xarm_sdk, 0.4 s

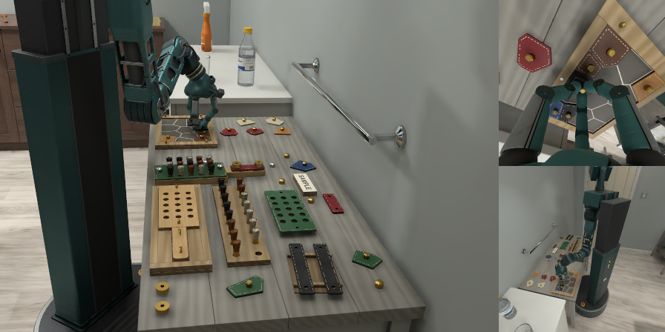R 45 349 38, 0 0 -100, -73 -68 0, 8, tips 0 -11 152, 11 6 152, -12 7 151. Base. Camera 821 -853 576, -40 81 -43, 89 46 5
arm.set_servo_cartesian([44.6, 349.4, 38.2, 180.0, 0.0, -47.1])
arm.set_gripper_position(48)
arm.move_thumb(0.0, -10.5, 151.7)
arm.move_index(10.9, 6.3, 151.6)
arm.move_middle(-12.3, 7.1, 151.0)
base.move(0.0, 0.0, 0.0)

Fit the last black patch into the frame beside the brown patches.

arm.set_servo_cartesian([45.3, 349.9, 30.8, 180.0, 0.0, -47.1])
arm.set_gripper_position(0)
arm.move_thumb(0.0, -7.5, 149.9)
arm.move_index(7.7, 1.2, 149.3)
arm.move_middle(-11.0, 5.9, 150.5)
